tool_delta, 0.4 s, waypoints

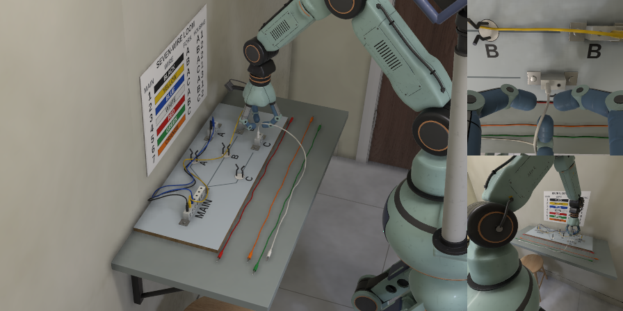R 91 1173 1672, 0 100 -1, 75 0 66, 21, tips 0 -19 132, 16 9 132, -16 10 132. Base. Camera 1254, 1 61 79, 100 -2 0

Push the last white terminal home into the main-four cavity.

R437450461500500463500t500500500i500500500m500500499
